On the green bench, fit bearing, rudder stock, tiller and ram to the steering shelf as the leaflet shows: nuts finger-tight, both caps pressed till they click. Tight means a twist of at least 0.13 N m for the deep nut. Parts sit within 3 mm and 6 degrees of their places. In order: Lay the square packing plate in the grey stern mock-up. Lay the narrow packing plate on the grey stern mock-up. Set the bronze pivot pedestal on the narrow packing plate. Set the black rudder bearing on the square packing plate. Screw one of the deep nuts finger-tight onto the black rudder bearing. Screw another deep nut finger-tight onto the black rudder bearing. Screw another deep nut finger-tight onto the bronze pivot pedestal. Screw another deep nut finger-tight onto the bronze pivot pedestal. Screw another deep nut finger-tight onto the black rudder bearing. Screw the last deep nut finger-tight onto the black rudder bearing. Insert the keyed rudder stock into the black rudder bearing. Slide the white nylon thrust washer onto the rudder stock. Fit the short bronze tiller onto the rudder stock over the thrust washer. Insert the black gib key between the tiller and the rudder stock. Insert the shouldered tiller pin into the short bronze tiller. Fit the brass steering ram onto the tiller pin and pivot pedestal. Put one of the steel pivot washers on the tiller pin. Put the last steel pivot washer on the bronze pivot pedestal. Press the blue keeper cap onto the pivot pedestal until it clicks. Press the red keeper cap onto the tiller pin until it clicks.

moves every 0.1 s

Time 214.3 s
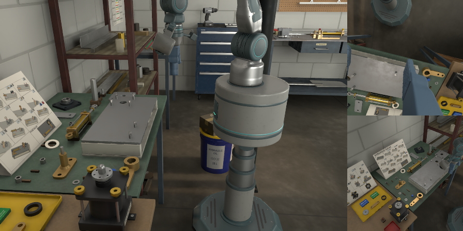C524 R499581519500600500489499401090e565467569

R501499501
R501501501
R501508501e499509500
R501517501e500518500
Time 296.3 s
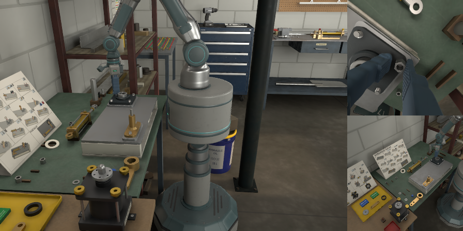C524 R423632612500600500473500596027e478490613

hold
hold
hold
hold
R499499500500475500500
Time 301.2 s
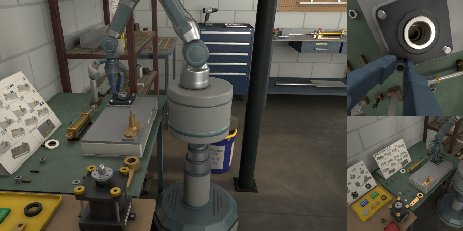C524 R422633607500600499436499423018e477490611

R500499505502559499500
R501499505502558499500
R502499505502558499500
R503499505502558499500
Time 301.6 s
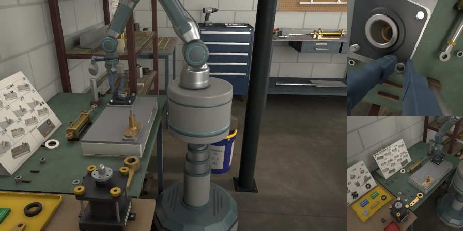C524 R421633609499600499401499512018e477491612

R504499505501558498500
R505499504501558498500
R506499503501558498500
R506499503501554498510
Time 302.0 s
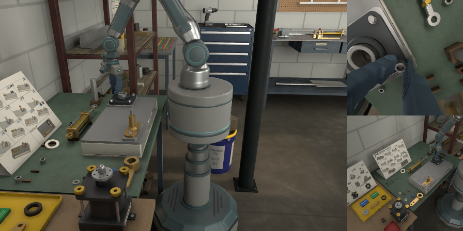C524 R422633611499600500437500577018e477490613

R505499502500533498500
R503499502500512498500
R502499501500502499500
hold
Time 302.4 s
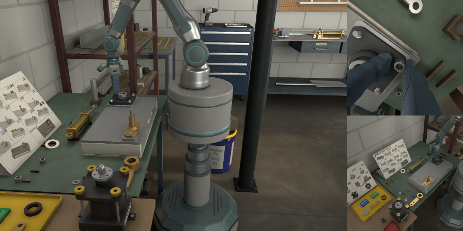C524 R423633612500600500473501596027e477490613

hold
hold
hold
R498499499500475500500
R496498499500451500500
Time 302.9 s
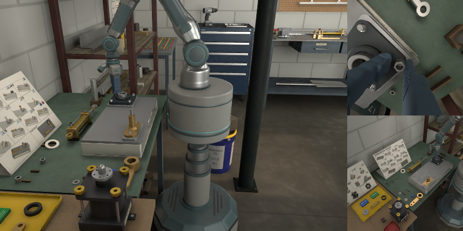C524 R422632612501600500449501586028e477490613

R495496498500442500500
R497494496499442500500
R499495494499442500500
R499497494499442501500
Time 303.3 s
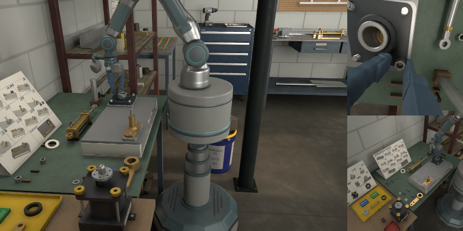C524 R420631610501600500401501516028e477490612

R500499494499442500500
R502499494500442500500
R504499494499442500500
R505499495499442500500
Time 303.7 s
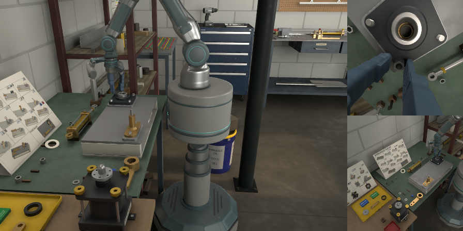C524 R421631607500600501425501434028e478490611

R506499497499442500500
R507499498499442500500
R507498499499442500500
R507498500499442500500
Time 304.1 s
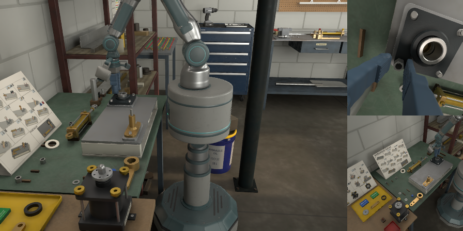C524 R423631606499600501504501400028e479489610

R507499501499442500500
R507500503499443500500
R506499504500443500500
R505498505500442499500
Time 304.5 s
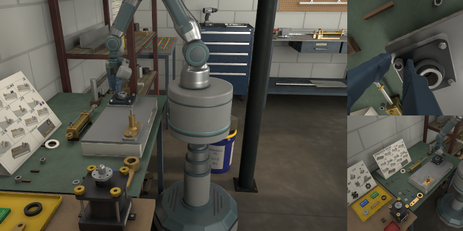C524 R426631607499600500579501439028e481488611

R504499506500442499500
R503500507499442500500
R502502507499442500500
R500503506500442500500
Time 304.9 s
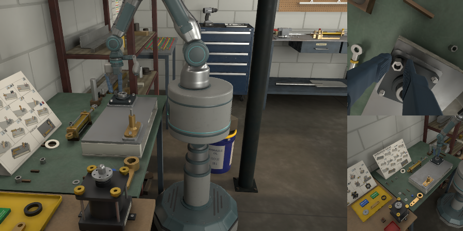C524 R427632610500600499598500522028e481488613

R497503504500442500500
R496502503500446500472
R498500502500466500500
R499499500
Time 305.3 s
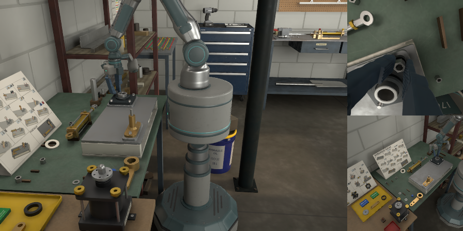C524 R425633611500600499565500576019e478490613

R500499500
hold
hold
hold
hold
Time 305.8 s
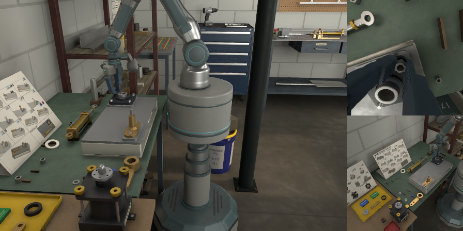C524 R425633611501600500566500576018e478490613

R503499499500524501500
R504499498500549501500
R504499497500558501500
R503499496500559501500
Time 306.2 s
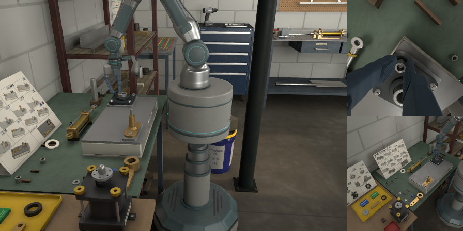C524 R425633609500600500598500518018e479490612

R502499496500559501500
R502499496501559500500
R501499497501559500500
R500499497501559501500
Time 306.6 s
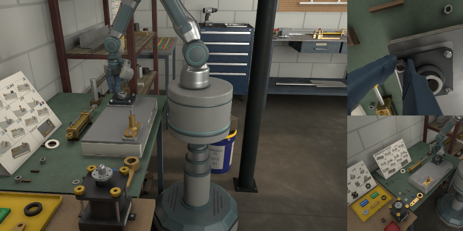C524 R425633608500600500576500435018e479490611

R499499498501560501500
R499499499501560501500
R499499499501559500500
R498499500501559500500
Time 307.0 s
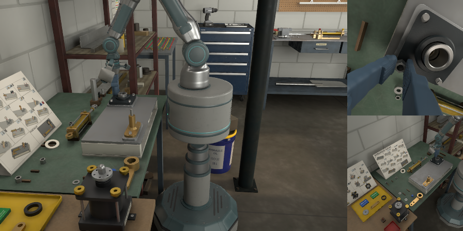C524 R423633607500600500498500400018e478490611

R499499501501559500500
R499499502501559500500
R499499503502559500500
R500499503502559499500
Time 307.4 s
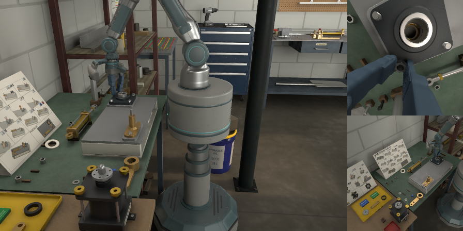C524 R421633608500600499422499438018e477491611

R501499504502559499500
R501499504502560499500
R502499504501560499500
R503499504501559499500
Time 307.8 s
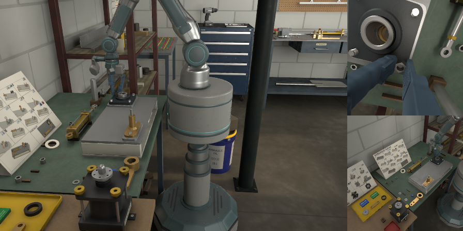C524 R421633610499600499402499521018e476491612

R504499504501559499500
R505499504501559498500
R506499503501559498500
R506499502501554498510
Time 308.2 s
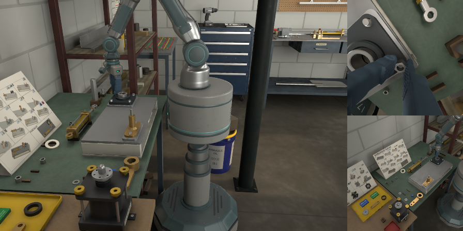C524 R422633611499600500454500589018e477490613

R504498502500534498500
hold
hold
R501500499
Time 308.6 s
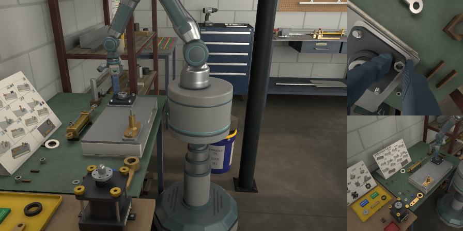C524 R423633612501600499473501596027e477490613

hold
hold
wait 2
R498499499500475501500
R496497499500451501500
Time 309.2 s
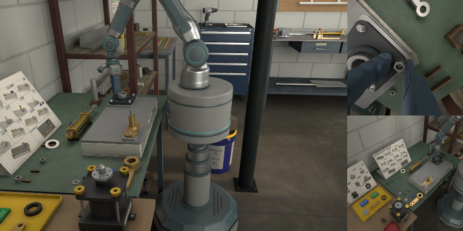C524 R422633612501600500450501586028e477490613

R496495497500442500500
R496494496500441500500
R498495495499441500500
R499497494499442500500
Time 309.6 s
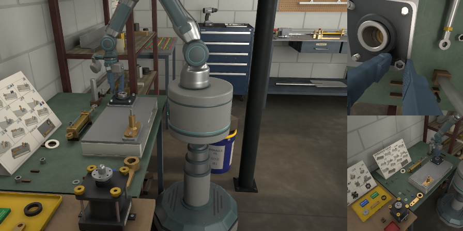C524 R420631610501600500401501515028e477490612

R501499494499442500500
R502499494499442500500
R504499494499442500500
R505499495499442500500
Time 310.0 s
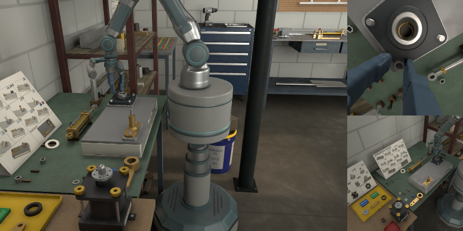C524 R421631607500600501426501433028e478490611

R506499496499442500500
R507499498499442500500
R507499499499442500500
R507498500499441500500
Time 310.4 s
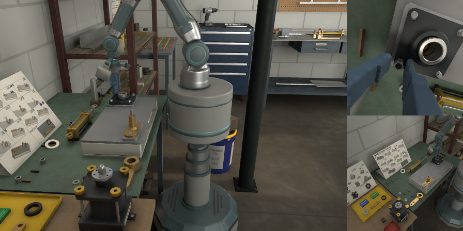C524 R424631606499600501505501400028e479489610

R507499502499441500500
R507499503499442500500
R506499504500442499500
R505499505500442499500
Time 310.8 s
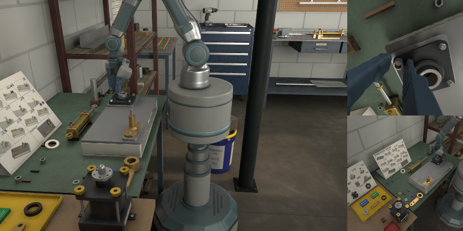C524 R426631607500600500581500441028e481489611

R504499506499442500500
R503499507499442500500
R502501507500442500500
R500504506500442500500
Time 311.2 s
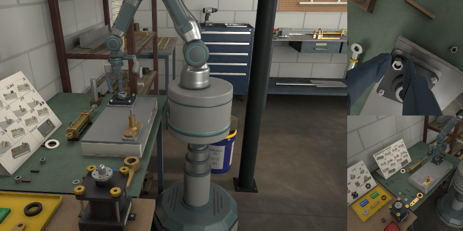C524 R427631610500600499599501514028e481488612

R497504504500441500500
R495503503500445500472
R498501502500466500500
hold
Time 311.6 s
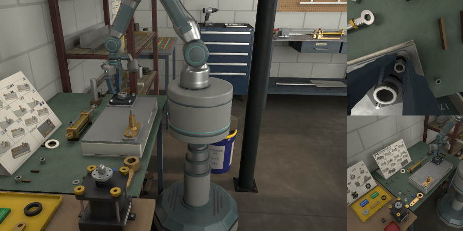C524 R425633611500600499563500577019e478490613

hold
hold
hold
R503498501500504500500
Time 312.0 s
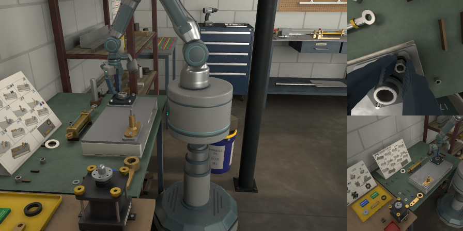C524 R425633611500600500564500577018e478490613

R503498499500523500500
R504498498500544500500
R504499497500554501500
R504499497501556500500
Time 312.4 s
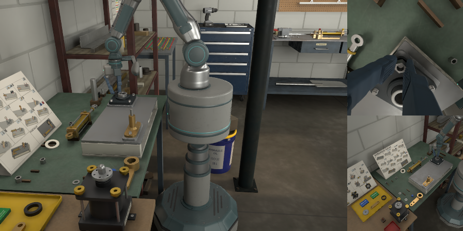C524 R425633610500600500597500524018e479490612

R503498497501556500500
R502498496500556500500
R501498497500556500500
R500498497500557500500
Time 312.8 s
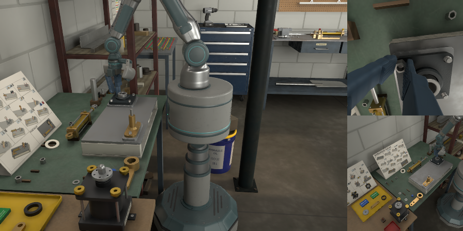C524 R425633608500600500583500444018e478490611

R500499498501557500500
R499499498501556500500
R499499499501556500500
R499499500501556500500
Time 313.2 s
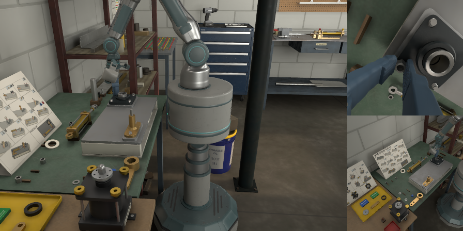C524 R423634607500600500514500401018e478490611

R499498501501556500500
R499498501501556500500
R499498502501557500500
R499498503502557500500
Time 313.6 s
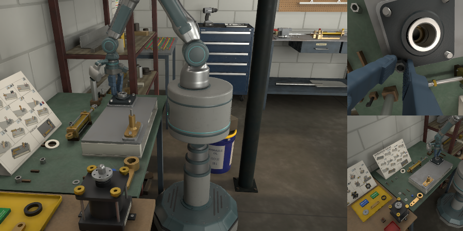C524 R422634607499600499436499423018e477491611

R500498504502556499500
R501498504502556499500
R501498504502556499500
R502498504501556499500
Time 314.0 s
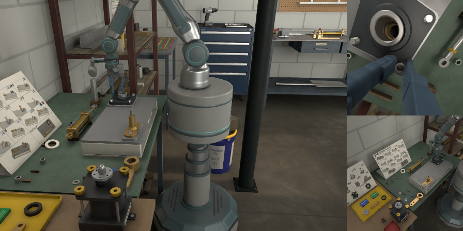C524 R421634609499600499400499496018e476491612

R503498504501556499500
R504498504501553499500
R503498503501534498500
hold
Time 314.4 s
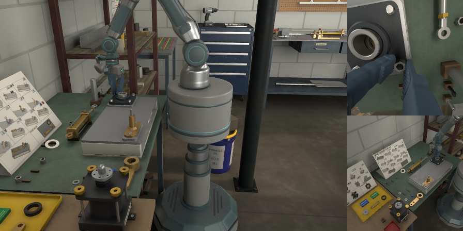C524 R421633611500600500414500551020e476491613

R503499499501505499500
hold
hold
R501499500500500500500
hold
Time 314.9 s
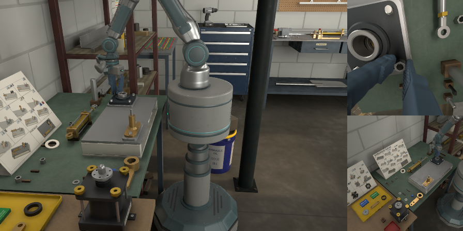C524 R421633611499600500414499552020e476491613

hold
hold
R501499500500501500510
R502499499500501499508
R503499498500502499500
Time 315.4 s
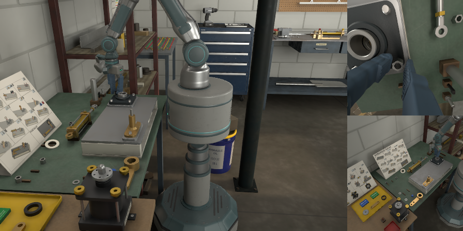C524 R421633611500600500415500552028e476491613

hold
R503500498500501500500
hold
hold
R502486499
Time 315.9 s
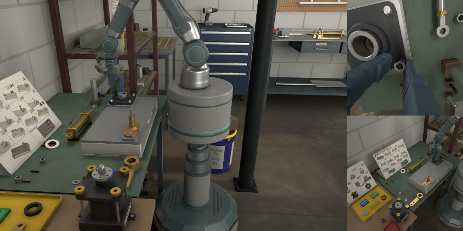C524 R421633611500600500415500553027e476491613

R498473498500497500500
R486476493500481500500
R470490490500464500500
R454499488499456499500
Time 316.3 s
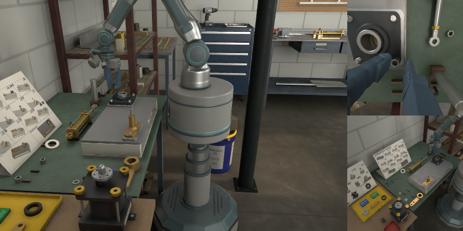C524 R417625609500600501407500536028e478490611

R446500488499453499500
R445501487499452500500
R447503487499453501500
R456512487499453501500
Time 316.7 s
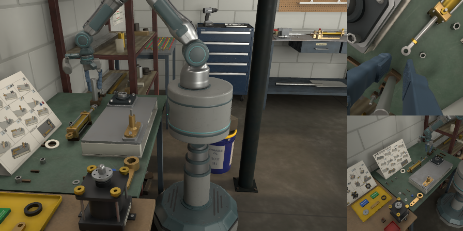C524 R391626602501600501409502458028e463500609

R466522486499453501500
R478533485499453502500
R488541485499454502500
R497539487499462501500
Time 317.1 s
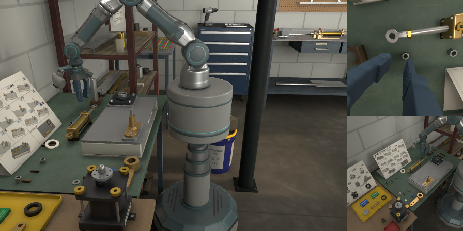C524 R380640596500600501459501409028e451512605

R501531491499473501500
R502516496499486501500
hold
hold
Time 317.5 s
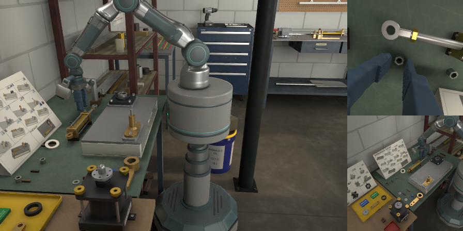C524 R380649593500600500484500401028e447517603

hold
R501499500
R501502501500499500500
R501506503500496500500
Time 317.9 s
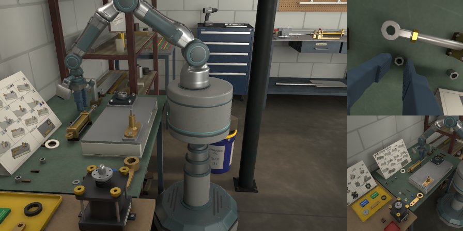C524 R380650593500600500485500401028e447517603

R501508504500496500500
R501506502
R501506501
R501508500
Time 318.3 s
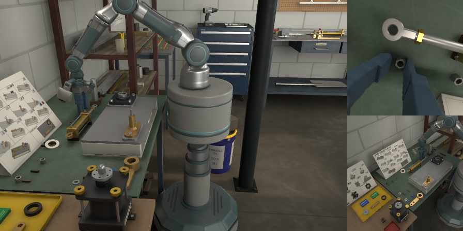C524 R380654594500600500488500401028e445519603

R501509501
R501507501
R502505501
R501504500
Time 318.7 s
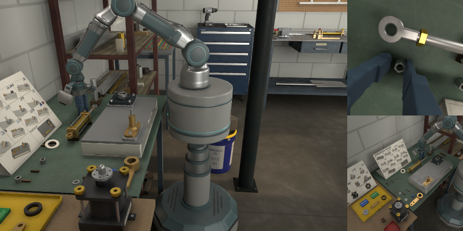C524 R380657594500600500487500401028e444522603

R501503500
hold
hold
R501501500500500500472
hold
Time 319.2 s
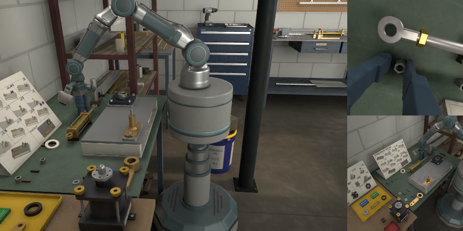C524 R380657594500600501487500401025e444522603

hold
hold
hold
hold
R501494500500499500500
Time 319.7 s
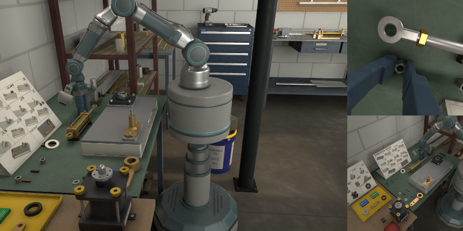C524 R380657594500600501487500401018e444522603

R500485500499496500500
R497473498499483500500
R494467496500468500500
R495466493500460500500
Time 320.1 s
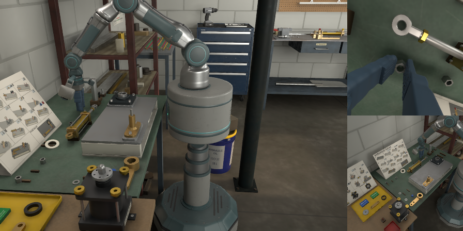C524 R379650593499600500506500400018e447517603

R500469493500457499500
R513476492500456499500
R528484491499456499500
R540491489499457500500
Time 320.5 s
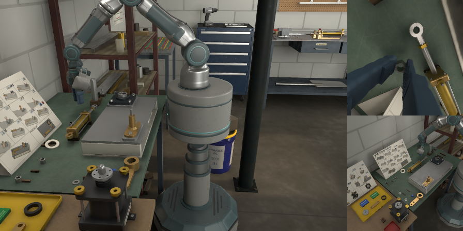C524 R383638589500600500572500430018e454510602

R546494489500457500500
R543493490500456499500
R537490490500456498500
R531487491500457498500
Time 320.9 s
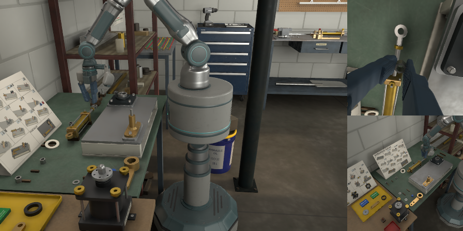C524 R401635584500600500599500489018e464500599

R526486491499459499500
R519488493499467499500
R513491496500476500500
R507494499500487500500
